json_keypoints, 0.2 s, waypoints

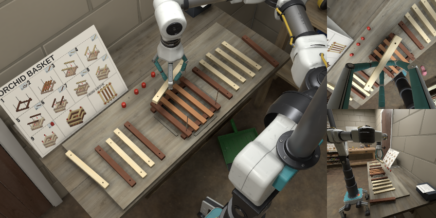R 467 -124 190, 0 1 -100, -97 -25 0, 26, tips 0 -16 199, 18 11 199, -17 11 199. Base. Camera -75 430 1264, 38 -36 -85, -70 -71 -1
{"arm": {"points": [467.6, -124.7, 309.7, 489.5, -118.4, 189.7, 445.2, -129.8, 189.7], "thumb": [0.0, -16.3, 198.5], "index": [17.6, 11.3, 199.3], "middle": [-17.4, 11.1, 199.3]}, "base": [0.0, 0.0, 0.000]}

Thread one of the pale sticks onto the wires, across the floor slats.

{"arm": {"points": [478.8, -158.7, 303.9, 494.3, -158.4, 183.9, 463.6, -158.4, 183.9], "thumb": [0.0, -1.2, 193.7], "index": [11.8, -1.6, 195.9], "middle": [-11.9, -1.8, 195.8]}, "base": [0.0, 0.8, 0.000]}
